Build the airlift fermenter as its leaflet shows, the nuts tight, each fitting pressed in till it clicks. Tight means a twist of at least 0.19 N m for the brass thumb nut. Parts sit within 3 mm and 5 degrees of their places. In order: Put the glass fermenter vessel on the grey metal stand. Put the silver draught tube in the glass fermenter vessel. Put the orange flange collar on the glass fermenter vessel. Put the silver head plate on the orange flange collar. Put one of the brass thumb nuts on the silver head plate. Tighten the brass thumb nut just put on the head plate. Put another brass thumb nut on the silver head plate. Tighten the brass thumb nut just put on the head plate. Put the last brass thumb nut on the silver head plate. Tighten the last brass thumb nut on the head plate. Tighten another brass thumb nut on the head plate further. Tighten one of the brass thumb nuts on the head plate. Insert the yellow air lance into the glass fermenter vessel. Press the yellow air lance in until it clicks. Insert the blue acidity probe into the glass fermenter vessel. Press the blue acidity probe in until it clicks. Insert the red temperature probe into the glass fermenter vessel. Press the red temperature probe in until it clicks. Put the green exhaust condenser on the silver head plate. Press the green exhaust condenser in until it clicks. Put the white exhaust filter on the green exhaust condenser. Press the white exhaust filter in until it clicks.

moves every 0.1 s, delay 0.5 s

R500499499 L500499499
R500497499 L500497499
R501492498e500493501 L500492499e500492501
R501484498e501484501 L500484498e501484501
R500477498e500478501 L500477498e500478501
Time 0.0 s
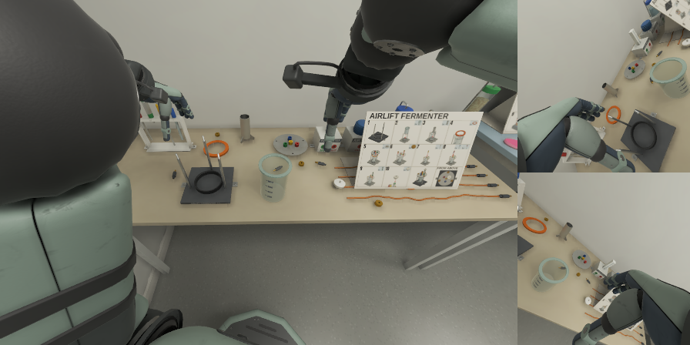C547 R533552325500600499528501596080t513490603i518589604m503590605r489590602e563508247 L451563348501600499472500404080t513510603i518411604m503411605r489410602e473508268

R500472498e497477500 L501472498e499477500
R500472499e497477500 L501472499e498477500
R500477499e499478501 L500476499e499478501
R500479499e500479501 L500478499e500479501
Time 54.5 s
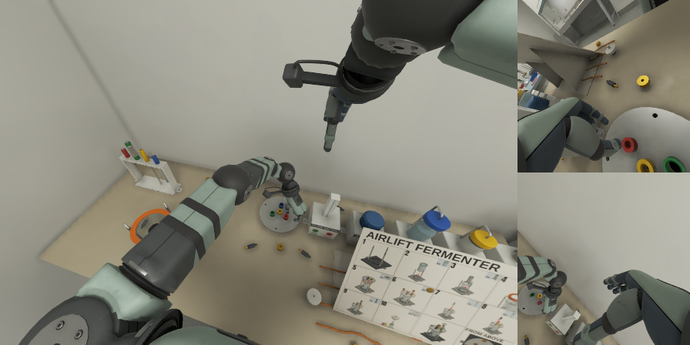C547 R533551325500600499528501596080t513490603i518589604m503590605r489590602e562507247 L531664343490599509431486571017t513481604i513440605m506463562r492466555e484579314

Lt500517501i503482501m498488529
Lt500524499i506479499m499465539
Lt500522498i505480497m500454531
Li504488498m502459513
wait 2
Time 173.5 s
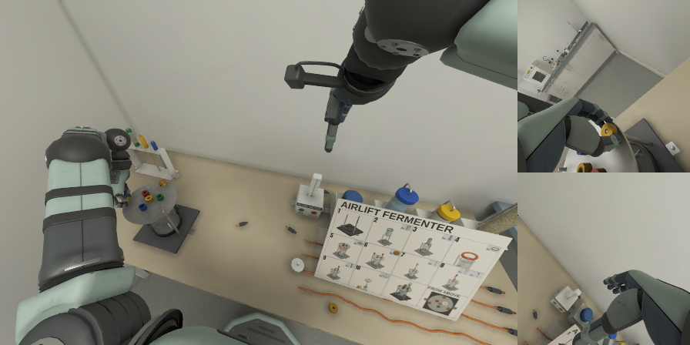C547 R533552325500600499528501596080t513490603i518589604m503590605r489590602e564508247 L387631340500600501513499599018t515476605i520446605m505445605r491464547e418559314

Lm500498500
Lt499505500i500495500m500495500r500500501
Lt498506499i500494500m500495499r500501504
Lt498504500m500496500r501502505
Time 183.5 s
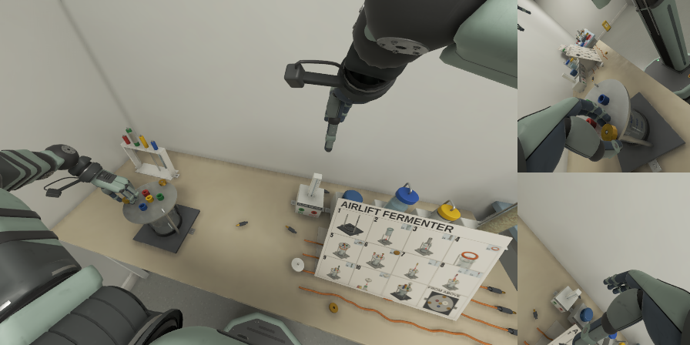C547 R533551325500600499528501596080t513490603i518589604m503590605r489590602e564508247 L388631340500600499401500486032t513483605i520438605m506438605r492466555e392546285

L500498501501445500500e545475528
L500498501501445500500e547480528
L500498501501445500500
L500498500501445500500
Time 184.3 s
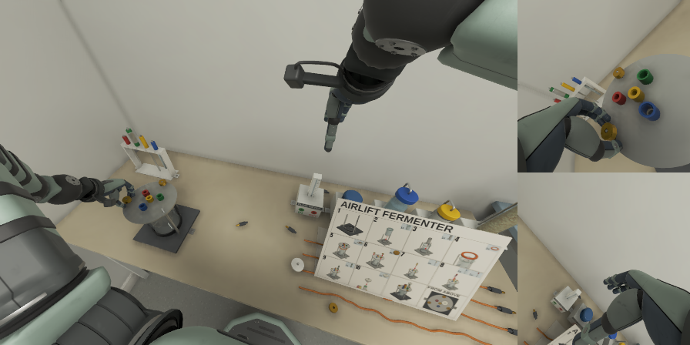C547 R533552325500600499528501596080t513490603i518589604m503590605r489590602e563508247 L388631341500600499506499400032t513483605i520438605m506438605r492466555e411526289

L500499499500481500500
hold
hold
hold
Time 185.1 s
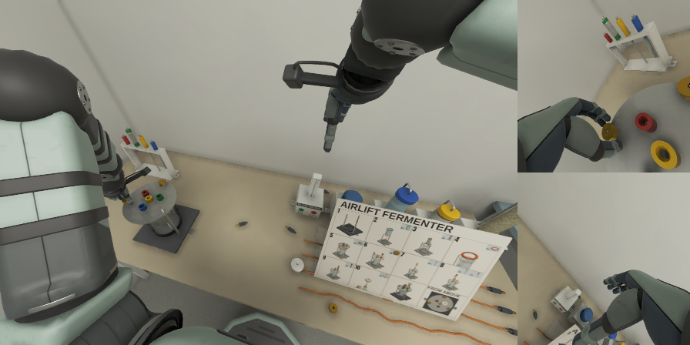C547 R533552325500600499528501596080t513490603i518589604m503590605r489590602e563508247 L387631341501600500586499449032t513483605i520438605m506438605r492466555e436523300

Lt500496500i500504500m500504500
Lt500495500m500505500
Lt500495500i500504500m500505500
Lt500498500i500501500m500501500
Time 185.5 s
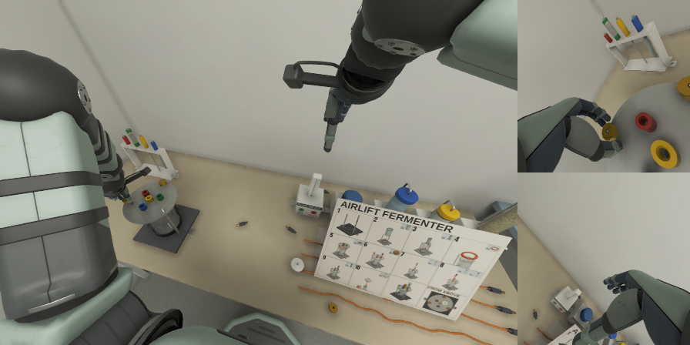C547 R533552325500600499528501596080t513490603i518589604m503590605r489590602e563508247 L387631341501600500586499449032t513483605i520438605m506438605r492466555e436523300

Lt500493499i500503500m500503499r500500499
Lt501486496i499506499m500506498r500500497
Lt501485495i499506498m499506497
Lt501486496i500506498m499507498
L500498499501510501500t502485496m500507498r500500498
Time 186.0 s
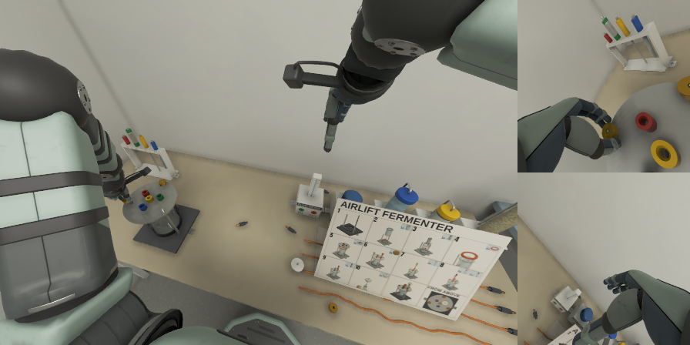C547 R533552325500600499528501596080t513490603i518589604m503590605r489590602e563508247 L387631341501600500586499449023t513479605i520442605m506443605r492466555e436523300

L500498499500523500500t502483495i499507498m500508497r500500498
L500499499500537500500t502482494i499508498m500508497r500500498
L501499499500547500500t501483495i499507499r500500498
L501499499500553500500t501484495m500506498r500500498
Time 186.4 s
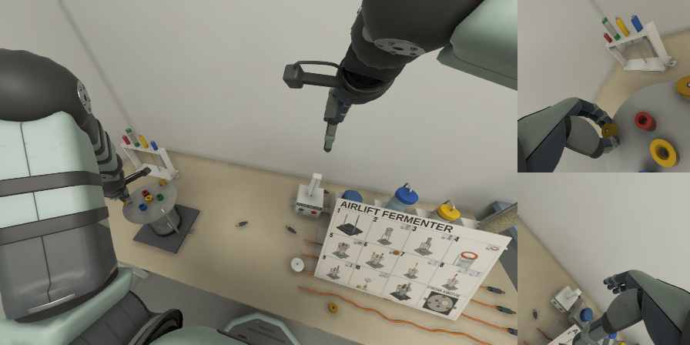C547 R533552325500600499528501596080t513490603i518589604m503590605r489590602e563508247 L387631341501600500586499449019t512476604i519445605m505444605r492466553e436523300

L501499499500556500500t501486496i499506498r500499498
L502499499501557500500t500489497i499504499m500504499
L502499499501558500500t500492498i499503499m500503499r500499499
L502499499500558500500t499494499i500502500m500502500r500499499
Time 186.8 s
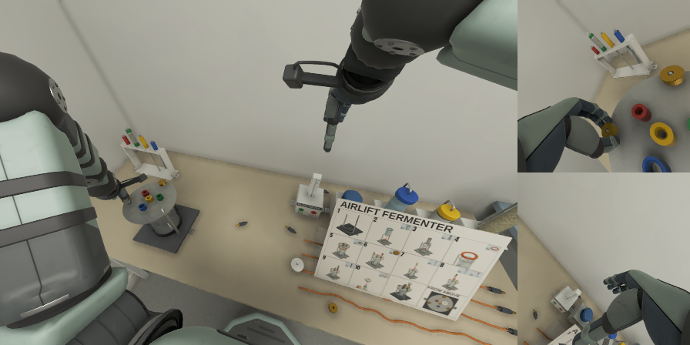C547 R533552325500600499528501596080t513490603i518589604m503590605r489590602e563508247 L387631341501600499567499426018t513476604i520445605m505445604r492466550e429522296

L502500499500557500500t499495499i500501500m500501500r500499500
L503500498500557500500t499495499r500500501
L503500498500557500500t499496499m501500500r500501502
L503500498499557500500t499497499i500499500r500501503
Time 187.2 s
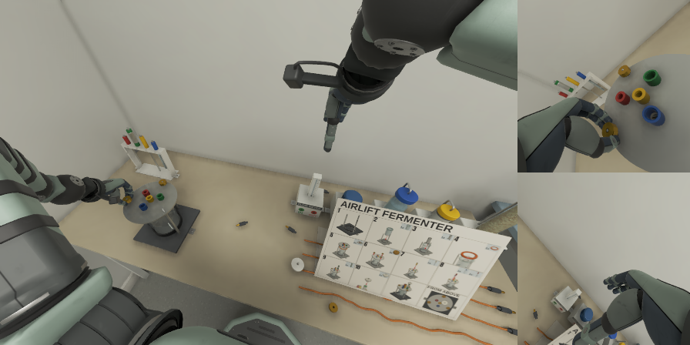C547 R533552325500600499528501596080t513490603i518589604m503590605r489590602e563508248 L388631341500600499496499400019t513476604i520445605m505445605r492465548e411526289

L502500498499557500500i500499500r500501503
L501499499500557500500t500497500
L500499500501556500500t499493498i500501499m499502499
L500498499500555500500t498498500i501500500m499499500r500501504
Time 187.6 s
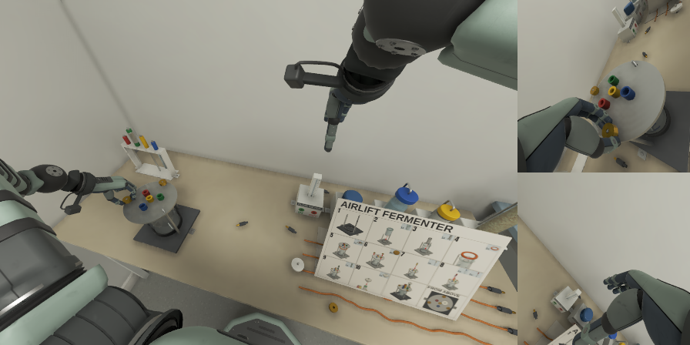C547 R533552325500600499528501596080t513490603i518589604m503590605r489590602e564508247 L388631341500600500424500435020t513478605i520445605m505445605r492464548e400538291

L502498499499553500500t497498500i500500501r500501504
L504498499499534500500i500500501
Lm500501500
L502499498t498497499
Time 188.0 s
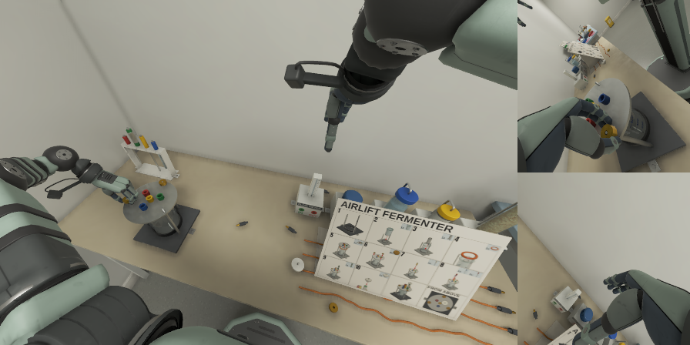C547 R533552325500600499528501596080t513490603i518589604m503590605r489590602e564508247 L388631340499600499401499512021t514479605i520444605m506445605r492465551e394557294

hold
Lt499496499
hold
Li500499500m500499500
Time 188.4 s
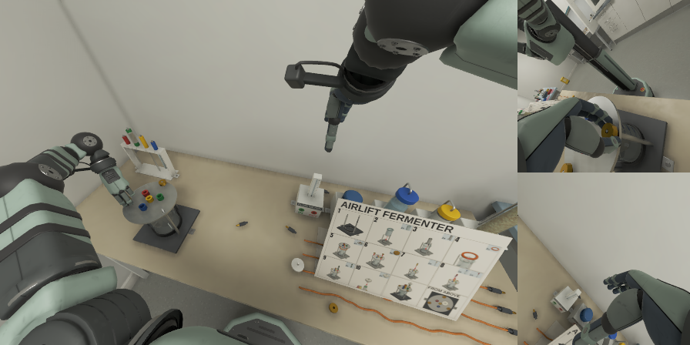C547 R533552325500600499528501596080t513490603i518589604m503590605r489590602e564508247 L387631340499600500430500572022t513479605i520444606m505444605r492467555e397564300

Lt500500499i500496499m500496500
Lt500504499i500492499m500493500
Lt501505499i500493500
Lt501505500
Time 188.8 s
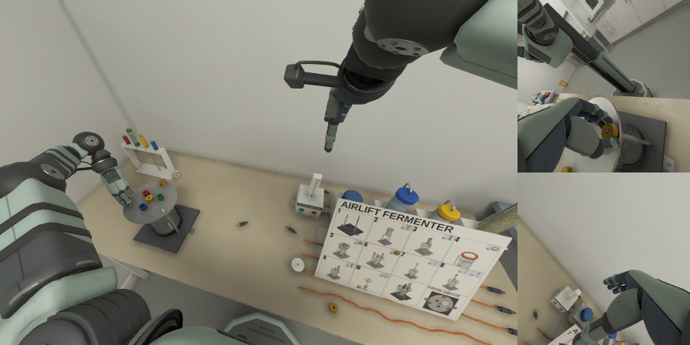C547 R533551325500600499528501596080t513490603i518589604m503590605r489590602e564508247 L387631340499600500431500572021t511479605i520445606m505444605r492467555e398564301

hold
hold
L500499498
hold
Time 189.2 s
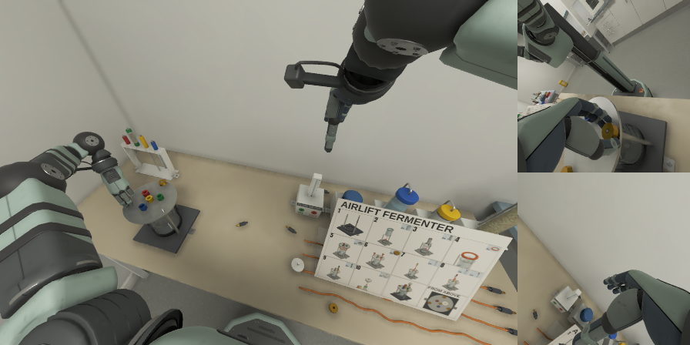C547 R533552325500600499528501596080t513490603i518589604m503590605r489590602e564508247 L387631340499600500431500572026t511480604i520441605m505441605r492467555e398564301

hold
hold
hold
hold
